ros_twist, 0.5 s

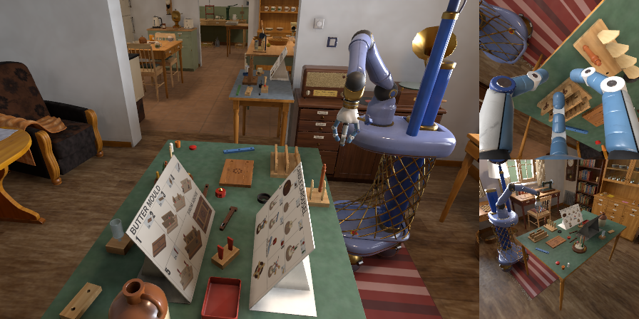R 330 411 254, 1 0 -100, 97 26 1, 34, tips 0 -25 147, 22 13 147, -22 12 147. Base. Camera 645 1601 801, 9 -87 -49, -99 -11 1

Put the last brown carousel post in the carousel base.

twist: {linear: {x: 0.009, y: -0.015, z: 0.002}, angular: {x: 0.01, y: 0.01, z: 0.00}}
gripper: {position: 0.034}
thumb: {thumb_x: 0.000, thumb_y: 0.000, thumb_z: 0.000}
index: {index_x: 0.000, index_y: 0.000, index_z: 0.000}
middle: {middle_x: 0.000, middle_y: 0.000, middle_z: 0.000}
cmd_vel: {linear: {x: 0.084, y: 0.117}, angular: {z: 0.040}}
